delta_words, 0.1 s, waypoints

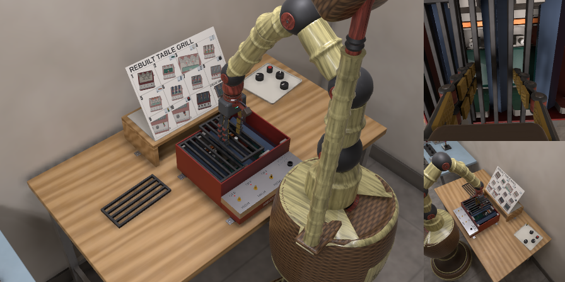R 67 1319 1371, 0 100 0, 77 0 64, 59. Base. Camera 1503, 0 70 71, 100 0 0

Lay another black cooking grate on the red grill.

R right 8 down 4 away 6 ccw 1 close 10 B500499500
